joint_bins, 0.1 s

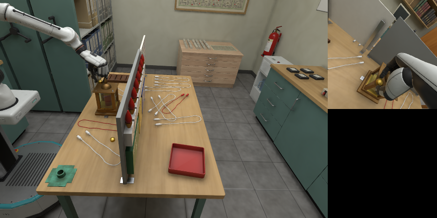R joints -15 6 109 -35 37 22, 645 114 193, 1 -9 -100, 100 -1 1, 16, tips 21 39 177, 23 90 178, 10 63 99, -14 59 89, -30 58 80. Torso joints 471. Base. Camera 993 -990 753, 5 82 -57, 100 -2 6

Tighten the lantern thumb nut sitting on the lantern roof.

128 128 128 128 128 128 19 123 131 128 133 125 128 128 128 128 128 128 128 128 128 128 128 128 128 128
